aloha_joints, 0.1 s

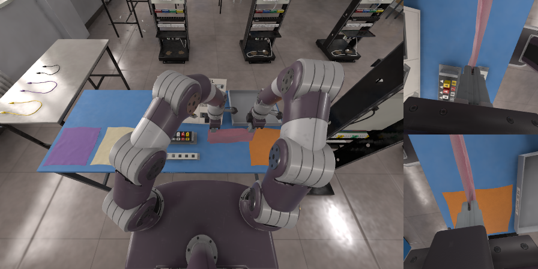R joints 10 24 25 99 0 33 -100, 432 -252 210, -1 -1 -100, 100 0 -1, 3. L joints -34 36 18 85 0 41 124, 432 -56 208, 1 -1 -100, -100 1 -1, 2. Torso joints 774. Base. Camera 7 8 854, 52 0 -85, 0 -100 0
[-0.590, 0.630, 0.307, 1.482, -0.005, 0.717, 2.159, 0.03, 0.178, 0.414, 0.431, 1.730, -0.005, 0.574, -1.747, 0.03, 0.774, 0.000, 0.000, 0.000]

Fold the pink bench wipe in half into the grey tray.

[-0.595, 0.635, 0.304, 1.476, -0.013, 0.723, 2.169, 0.03, 0.183, 0.418, 0.430, 1.727, -0.002, 0.575, -1.754, 0.01, 0.774, 0.016, -0.034, -0.002]
